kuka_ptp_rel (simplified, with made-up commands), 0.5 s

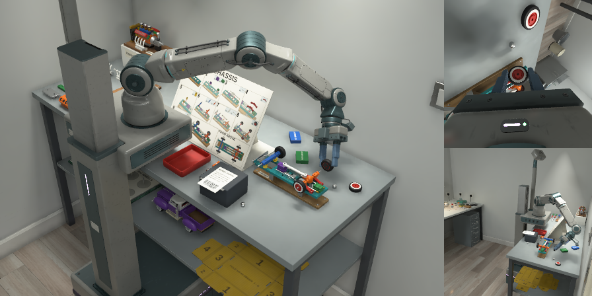R joints 57 68 17 65 116 -74 -3, 364 -574 85, -58 -39 -71, -4 -86 51, 42. Torso joints 579. Base. Camera -930 -1278 1134, 61 56 -57, 68 -74 0

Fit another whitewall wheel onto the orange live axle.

PTP_REL {A1 0.15, A2 0.70, A3 -0.53, A4 0.90, A5 -0.28, A6 -0.24, A7 0.52}
GRIP(31.6)
